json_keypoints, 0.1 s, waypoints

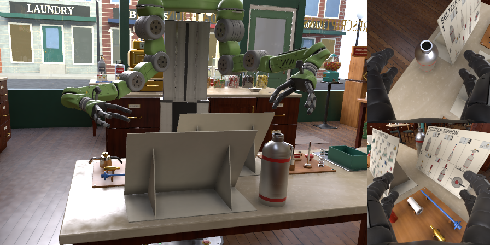R 443 -305 231, 48 84 -24, 87 -50 0, 114, tips 18 -65 147, 18 65 147, -18 65 147, -18 -65 147. L 637 317 327, 47 -53 -70, -75 -67 0, 114, tips 18 65 147, 18 -65 147, -18 -65 147, -18 65 147. Base. Camera 1735 -142 493, -98 8 -21, 7 100 3
{"right": {"points": [384.5, -406.0, 259.9, 384.4, -271.6, 231.0, 500.7, -338.5, 230.9], "thumb": [18.4, -65.2, 146.9], "index": [18.4, 65.0, 146.9], "middle": [-18.4, 64.9, 146.9], "ring": [-18.4, -65.0, 146.9]}, "left": {"points": [579.9, 380.5, 411.4, 586.6, 272.0, 327.1, 686.6, 361.5, 326.8], "thumb": [18.4, 65.3, 146.9], "index": [18.4, -65.0, 146.8], "middle": [-18.4, -65.0, 146.8], "ring": [-18.4, 64.9, 147.0]}, "base": [0.0, 0.0, 0.000]}

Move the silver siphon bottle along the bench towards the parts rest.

{"right": {"points": [383.0, -406.6, 259.2, 383.9, -271.8, 231.9, 499.6, -339.8, 230.2], "index": [18.4, 65.2, 146.9], "middle": [-18.4, 65.2, 146.9], "ring": [-18.4, -65.2, 146.9]}, "left": {"points": [589.9, 371.6, 351.3, 597.7, 263.3, 267.0, 697.8, 352.6, 268.3], "index": [18.4, -65.1, 146.8], "middle": [-18.4, -65.1, 146.8], "ring": [-18.4, 65.1, 146.9]}, "base": [0.3, 0.7, 0.000]}
